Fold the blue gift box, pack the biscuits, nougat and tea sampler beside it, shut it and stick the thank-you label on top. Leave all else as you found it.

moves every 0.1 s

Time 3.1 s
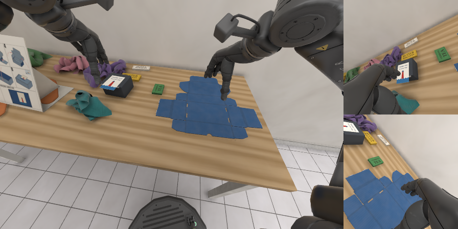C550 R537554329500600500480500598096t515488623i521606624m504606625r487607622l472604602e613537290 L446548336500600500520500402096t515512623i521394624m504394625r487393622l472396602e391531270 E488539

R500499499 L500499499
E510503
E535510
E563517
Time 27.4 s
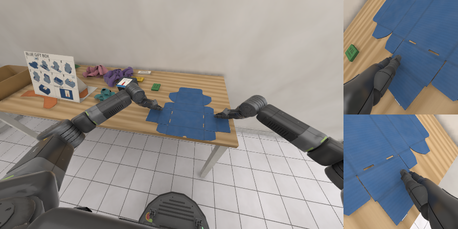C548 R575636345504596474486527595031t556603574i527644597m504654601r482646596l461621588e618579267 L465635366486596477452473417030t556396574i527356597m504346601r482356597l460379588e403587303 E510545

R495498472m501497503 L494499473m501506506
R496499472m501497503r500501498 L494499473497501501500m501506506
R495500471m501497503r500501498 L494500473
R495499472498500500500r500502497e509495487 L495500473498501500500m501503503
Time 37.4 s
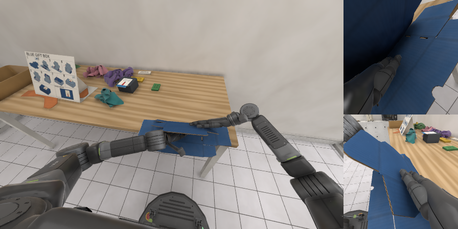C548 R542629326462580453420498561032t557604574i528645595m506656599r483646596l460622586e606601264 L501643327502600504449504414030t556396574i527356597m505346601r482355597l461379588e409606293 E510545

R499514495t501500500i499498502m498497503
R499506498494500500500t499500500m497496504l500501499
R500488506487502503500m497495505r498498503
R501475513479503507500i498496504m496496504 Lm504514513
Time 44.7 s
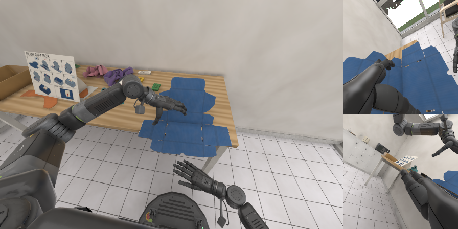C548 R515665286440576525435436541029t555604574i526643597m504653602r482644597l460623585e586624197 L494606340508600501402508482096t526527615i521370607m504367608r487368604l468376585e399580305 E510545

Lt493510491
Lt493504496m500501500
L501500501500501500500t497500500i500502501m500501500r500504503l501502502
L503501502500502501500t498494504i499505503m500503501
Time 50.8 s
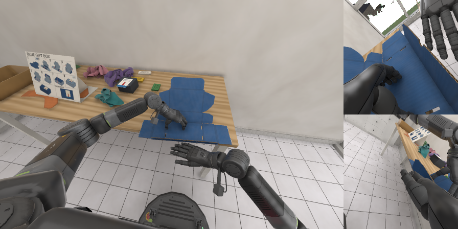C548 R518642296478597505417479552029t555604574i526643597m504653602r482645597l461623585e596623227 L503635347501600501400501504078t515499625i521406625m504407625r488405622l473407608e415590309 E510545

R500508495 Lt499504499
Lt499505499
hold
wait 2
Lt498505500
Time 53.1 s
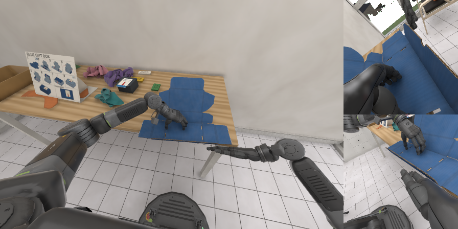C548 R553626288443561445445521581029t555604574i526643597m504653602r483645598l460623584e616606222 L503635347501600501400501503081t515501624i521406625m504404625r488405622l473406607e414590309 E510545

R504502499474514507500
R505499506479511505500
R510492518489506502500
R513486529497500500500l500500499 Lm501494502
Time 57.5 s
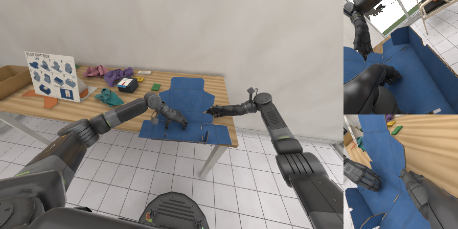C548 R560622348430544444458537583030t555604574i527645595m504653601r483645598l460623585e597596278 L503635347502600500400502503081t515501624i521406625m504405625r488405622l473406607e414590308 E510545

R502499491 Lt496496500
R506498481500500500500 Lm501501502
R505495475500498500500
R502492475500496500500 L496516498
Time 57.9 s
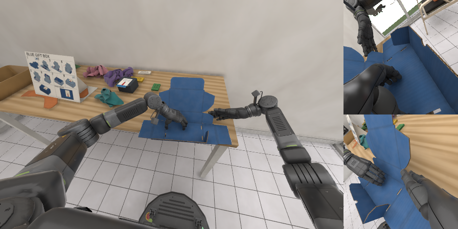C548 R561620340431545444456536582031t555604574i528646594m504653601r483645598l460623586e601599272 L503635347502600500400502503081t515501624i521406625m504405625r488405622l473406607e414590308 E510545

R498492475499494500500i499499502
R495493477499493500500i499498502
R487493482499493500500 Lm500502501
R479494489499493500500m500499502 Lt495495500
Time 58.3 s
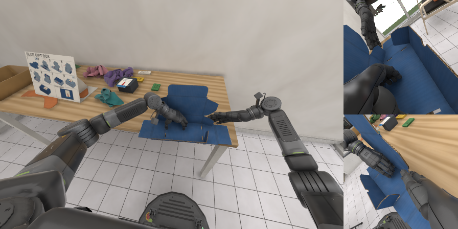C548 R559617331436545438450537578031t555604574i527645595m502655599r483645598l460623586e604601266 L503635347502600501400502503081t515502624i521406625m504405625r488405622l473406607e414591308 E510545

R473496498500493501500i499497503m502499502
R471498506500492501500i500499502m503499502 Lm501502502
R473502515500492500500m505499502 Lt496494501
R479505518500493500500
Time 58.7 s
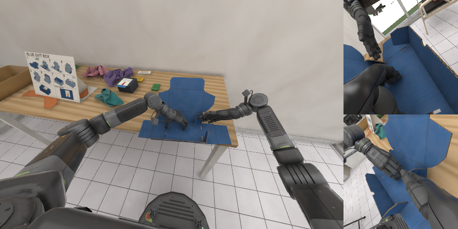C548 R549617333442545432443537573030t555604574i527644597m504653602r483645598l460623586e598601272 L503635347501600501400501503081t515502624i521406625m504405625r488405622l473406607e414591309 E510545

R496501506500498500500m503499501 Lt496494501
R512497490500503500500m502500500
R523496484500506500500 Lm501503502
R527497485500507501500m499501499
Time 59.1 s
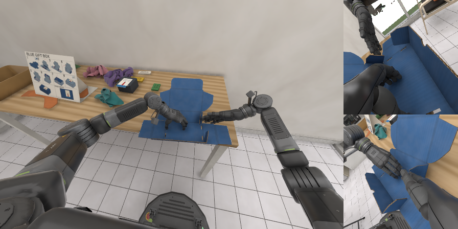C548 R554616330439545435446536576029t555604574i527644597m507653603r483645598l460623586e600602269 L503635347501600501400501503081t515501624i521406625m504405625r488405622l473406607e414590309 E510545

R532500474499509501500m498500499e529504460 Lm501503502
R533503461501511500500m498500499 Lt496494500m501503502
R526503462508508500500 Lm501504502
R516503473517503501500
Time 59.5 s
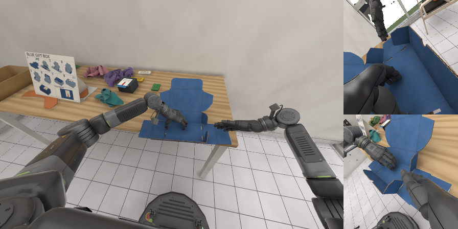C548 R565617317431549446455530584029t555604574i527643597m505653602r483645598l460623586e612604249 L503635347502600501400502503081t515501624i521406625m504405625r488405622l473406607e414591309 E510545

R507502486525499502500i500500499
R503501493530496502500 Lt496493501
R501501496531494502500i500500499
R500501496532494501500i500499500
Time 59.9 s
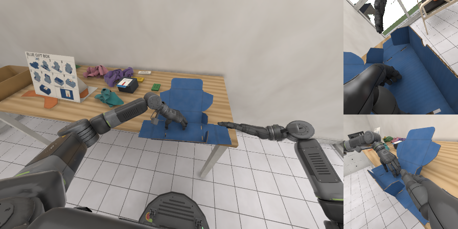C548 R567619314432566468450491586028t555604574i527641600m505653602r483645598l460623586e613608236 L503635347501600501400501503081t515501624i521406625m504405625r488405622l473406607e414591309 E510545

R500502496532495501500i500499500
R500502496532495501500i500503496 Lm501505502
R500503496532494502500
R500504496533494501500 Lt496493500
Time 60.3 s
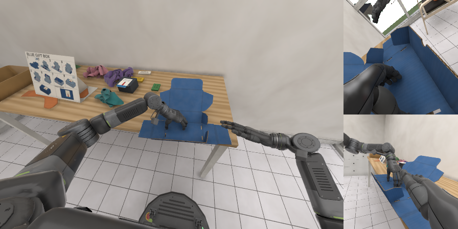C548 R567620312432574496445453569028t555604574i526640601m505653602r483645598l460623586e608614227 L503635347501600501400501503081t515501625i521406625m504405625r488405622l473406607e414591309 E510545

R500504496532494501500
R500504495532494501500
R501505496532494501500
R501505497530495501500
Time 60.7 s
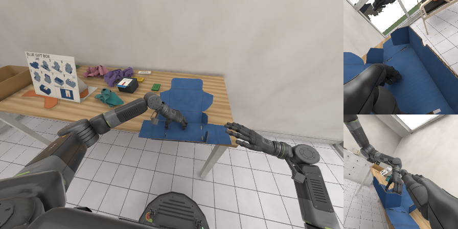C548 R567621311431568525442427536028t555604574i526640601m505653602r483645598l460623586e599621222 L503635347502600501400502503081t515501624i521406625m504405625r488405622l473406607e414591309 E510545

R500504499519497501500 Lt496492500
hold
Lt496492501m502506501
hold
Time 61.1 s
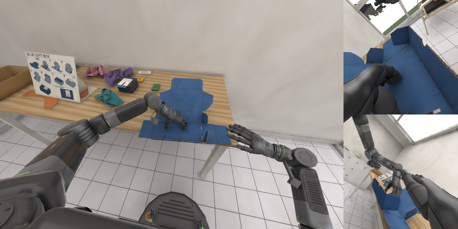C548 R567622311430564531442423526028t555604574i526640601m505653602r483645598l460623586e596623222 L503635347502600501400502503081t515501624i521406625m504405625r488405622l473406607e414591309 E510545

hold
Rt504498501i500502498m500500501 Lt497491501
Rt519481511i500494506m500494506r500491508l500499501
Rt521453530i499480517m501479517r502455523l502482513
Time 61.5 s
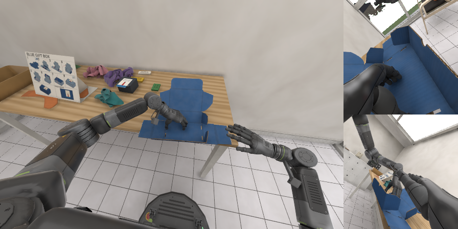C548 R567622311430564531441423526035t568593582i526637605m505649606r483638604l460621587e596623222 L503635347501600501400501503081t515501624i521406625m504405625r488405622l473406607e414590309 E510545

Rt499426543i498470521m501468520r505412506l511440515
Rt456412539i498478514m501463515r507411461l517422484 Lm501507502
Rt446431520i499484508m501475507r505448451l513444461
Rt460462503m501487502l511480465
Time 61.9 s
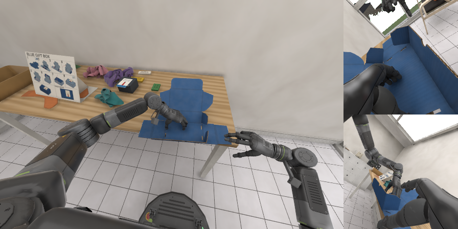C548 R567622311430564531441423526095t530498626i524608623m506608625r490540574l477540570e596623222 L503635347501600501400501503081t515501624i521406625m504405625r488405622l473406607e414590309 E510545

Rt483482497r501499492
Rt490493498i500499500m500499500r500500494l502500494 Lt498491501m502507502
R500500512499498494500t493507500i500495501m500494500l501500496
R500499529496494484500t496515501i500490501m500489500
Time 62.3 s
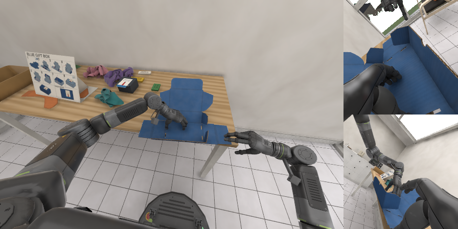C548 R568622314433569529437427526093t516494624i524602625m506603625r490540567l479539560e597623223 L503635347501600501400501503081t515501625i521406625m504405625r488405622l473406607e414591309 E510545

R501498543494491476500t499514501i500486501m500488500l500500499 Lt498490500m502508501
R502499548493491473500t500511500i500488500m500488500
R502499548493491473500t500512500i500489500m500488500
R501499547493491473500t500506500i500489500m500488500
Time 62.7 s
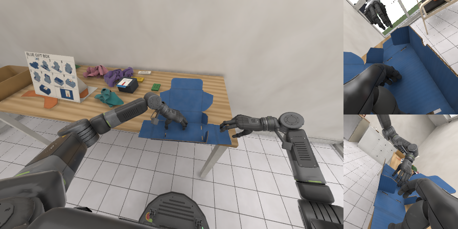C548 R569623331460591513412458521060t515510625i524585626m506586625r490540566l479539560e605612248 L503635347501600501400501503081t515502624i521406625m504405625r488405622l473406607e414590308 E510545

R501500547493491473500t500505500i500495500m500495500 Lm501508502
R501500547494491472500t500499500i499500500
R501503546495492476500t500508499i499497499m500497499r500500499l500500499 Lt498489501
R501509545496495482500t499500500i500498500m500497500r500501500l501500500 Lm501509502
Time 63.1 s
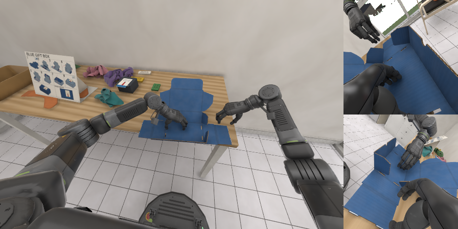C548 R572624350493600501401493512051t515515624i523580625m506581625r490540566l478539559e601596274 L503635347502600501400502503081t516501624i521406625m504405625r488405622l473406607e414590308 E510545

R502517540498497489500t500505500i500497500m500496500
R502522533t500498500i501500500m500499500l500500501
R501525522t500499500
R500524509m500501500
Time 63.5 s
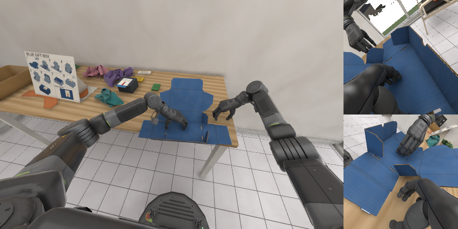C548 R573633361500600499400500510050t515514624i524580625m506579625r490541566l478539560e592587287 L504635347502600501400502503081t516501624i521406625m505405625r488405622l473406607e414590308 E510545

R499518497
R498509488 Lm500510501
R498502483 Lt497489501
R498501481
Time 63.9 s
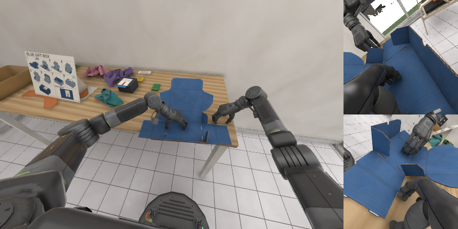C548 R572636356500600500400500510051t515514624i524580625m506580625r490541566l478539560e594592283 L504635347501600500400501503081t515502624i521406625m504405625r488405622l473406607e414590308 E510545

R498493483500501503500 Lt497488502
R499479483500502507500 Lm500510502
R499473476502504513500
R498480463505506521500i501501501 Lt500486501
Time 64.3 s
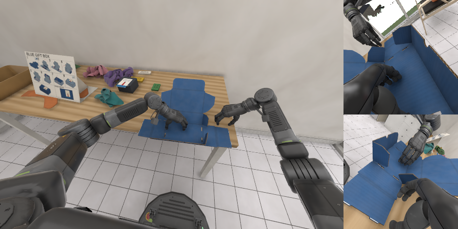C548 R571629348488599504402488514051t515514624i524580625m506580625r490541566l478539560e600597274 L504635346501600500400501504081t514502625i521406625m506406625r488405622l473406607e415590308 E510545

R499489454506508526500 Lt501494501i500502501m498504501
R499492451506509528500 Lt501491501i500505501m498504500
R499493450506510528500 Lt502485501i500508501m498505500
R498493451507509528500i500500499 Lt502482501i500509500
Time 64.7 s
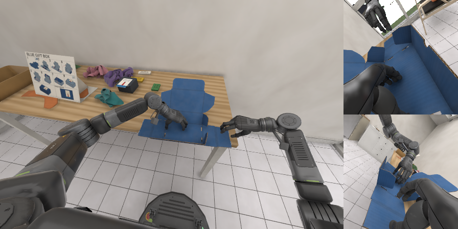C548 R569625328454587517416451523051t515514624i524580626m506580625r490541566l478539560e605612248 L503635347501600500400501504080t514502625i521407626m505406625r488405622l473406607e414590309 E510545

R497493451507509528500
R497494451506509528500 Lt502483501i500508500
R498496461505507522500 Lt502485501i500506501
R499498482502504512500 Lt502488501i500504501m499503501
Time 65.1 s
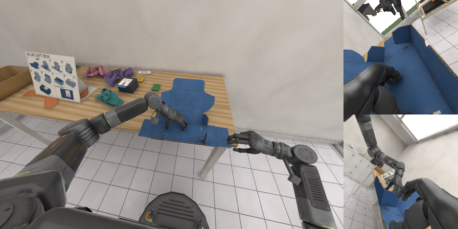C548 R568622311431565531440424526051t515514624i524580625m506580625r490541566l478539560e598622223 L503635347501600500400501504079t514501625i521408626m505406625r488405622l473406607e415590309 E510545

R499499496 Lt502491501i500503501
Lt502492501
Li500503500
R499502501501501501500 Lt501490501
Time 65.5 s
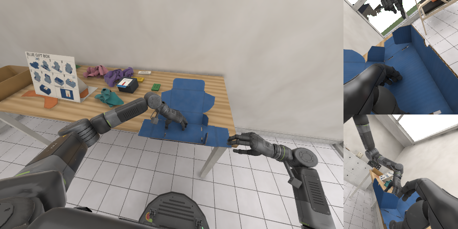C548 R568622310430564531441423526051t515514624i524580625m506580625r490541566l478539560e597622221 L503635347501600500400501504079t514501625i521408626m505406625r488405622l473406607e415590309 E510545

R494510500506508506500 Li500503500
R487519497512517511500 Lt501491501
R484525495515522513500 Lt501492501i500502501m499502501
R483525496516522513500e436517470 Lt501494501i500501501
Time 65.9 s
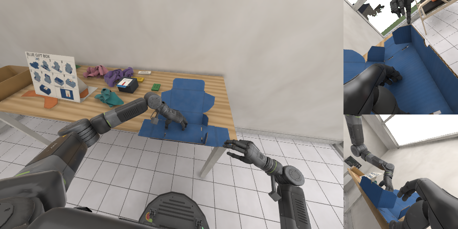C548 R563629310432546557459412524051t515514624i524580625m506580625r490541566l478539560e581629212 L503635347501600500400501504079t514501625i521408626m505406625r488405622l473406607e415590309 E510545

R482526497516522514500e443509474 Li500501500
R482526497515522514500e453504477 Lt501492501i500502500
R482527497515522514500e457502484 Lt501488501i500504500m499504500
R482526498516522514500e453502496 Lt501489501m499503501
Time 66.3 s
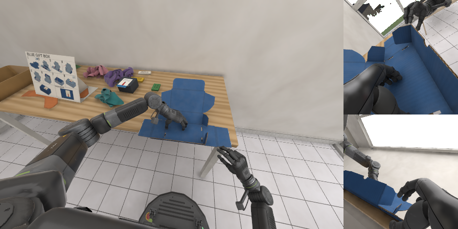C548 R556638309448518583484402511051t515514624i524580625m506580625r490541566l478539560e561632203 L503635347501600500400501504079t514501625i521408626m505406625r488405622l473406607e415590309 E510545

R482526499516522514500e456501505 Lt502490501
R483527501515521513500e469502512 Lt502491501i500503501
R488532508511516509500e491504521 Lt501492501m499503501
R494536515506509505500e508506531 Lt501493501
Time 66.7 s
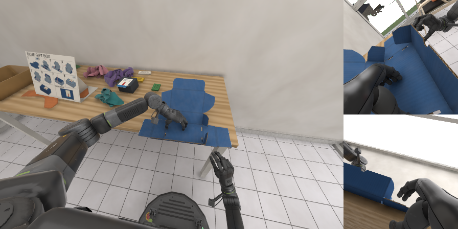C548 R551649311471494595501400494051t515514624i524580625m506580625r490541566l478539560e548633208 L504635347501600500400501504079t514501625i521408626m505405625r488405622l473406607e415590309 E510545

R501529522502503502500e514505535 Lt501491501i500504500
R504519526e512503534 Lt502488501i500505500m499504500
R504509528e508502530 Lt501487501
R504503527e506501524 Lt501488501
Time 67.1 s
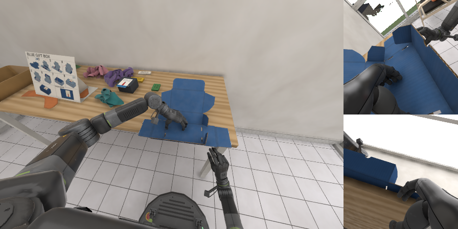C548 R552656320472492596502400493051t515514624i524580625m506580625r490541566l478539560e553634222 L503636347501600500400501504078t514501625i521408626m505406624r488405622l473406607e415590309 E510545

R503500518e504500513 Lt501490501i500504501
R502498507e501500501 Lt501491501i500503501m499502501
R506488500496499499500e497500484 Lt501493501
R511475499493496498500e498499472 Li499502500
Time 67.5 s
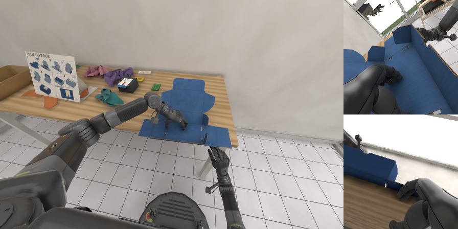C548 R554653323470496595501400496050t515514624i524580625m507578625r490541566l478539560e554635224 L503635347501600500400501504078t514500625i521408626m504406625r488405622l473406607e415590309 E510545

R514469499490489496500e514498470 Lt501492501i499503500
R514470500488482495500 Lt501491501i500504500
R511471502487479493500m499505502
R506473503487479492500e546493490 Lt501492501
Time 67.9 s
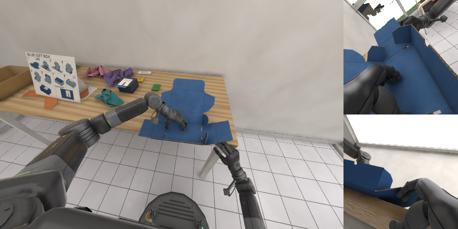C548 R558642322448515584492401512051t515514624i524578625m506580626r490541566l478539560e564633214 L503636347501600500400501504078t514501625i521408626m504407625r488405622l473406607e415590309 E510545

R503474503486479491500e545491497 Lt501493501i500503501
R502476505487480490500i500502501m500500499 Li499502501
R501476508488480488500m500499499 Lt501494500i500501500
R500478511488480487500 Lt501492501i500502500
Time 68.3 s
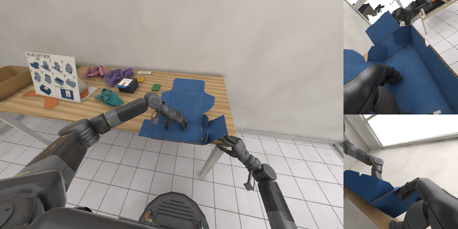C548 R558633323431537562471407524051t515514624i523578626m506580625r490541566l478539560e584628215 L503636347501600500400501504078t514501625i521408626m504407625r488405622l473406607e415590309 E510545

R500479512488481486500i500503500 Lt501490501i500504500m500502501
R499479513489481486500 Lt501492501i500502500
R497480513491481485500 Lt501494501i500501500m500501501
R495480515492481484500i501503500 Lt501495500i499500500
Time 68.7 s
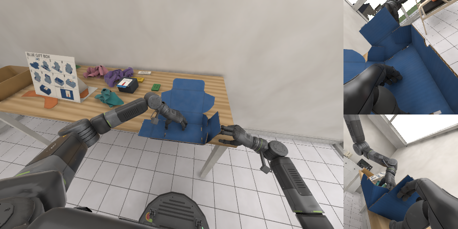C548 R557625327428560536446420525051t515514624i523579626m506580625r490541566l478539560e603618229 L503636347501600500400501504078t514501625i522408626m505407625r488405622l473406607e414590309 E510545

R493482515492481484500 Lt501497500m500500501
R491482516493482483500 Li499499500
R488483518494484481500m501500500 Lm500499501
R484484518495487479500i500499500 Lt501498501
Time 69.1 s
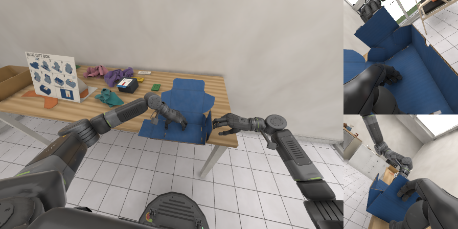C548 R553619332440579512423439516052t515514624i524581626m506579625r490541566l478539560e609608249 L503636347501600500400501504079t514502624i521408626m504407625r488405622l473406607e414591309 E510545

R479491513496492482500 Li500498500
R477500508498497486500
R483503504499500492500
R495502501500501498500m500501501e503498500 Li499498500
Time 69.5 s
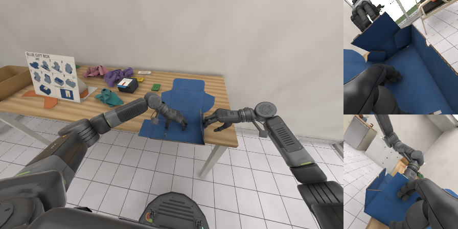C548 R547618334454588507413453514051t515514624i524580626m507579625r490541566l478539560e608603259 L503636347501600500400501504078t514501625i522408626m505407625r488405622l473406607e415590309 E510545

R513503495501502504500i499500500
R526507489501503508500m499501500 Lt501498500i499499500
R531512484502505511500 Lt501497500
R529517482502508512500
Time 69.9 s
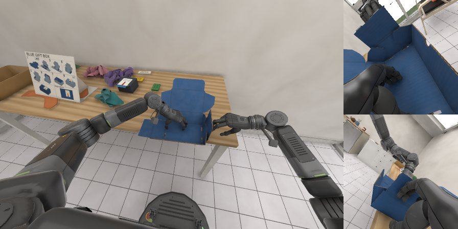C548 R557621329444582512420443517051t515514624i523580626m506580625r490541566l478539560e612604250 L503635347501600500400501504079t514501624i522408626m505407625r488405622l473406607e414590309 E510545

R527521481502510511500m500501500
R522521480502511509500 Lt501498501
R511514472500511503500
R498503464497510496500m500499500e517487448 Li499498500
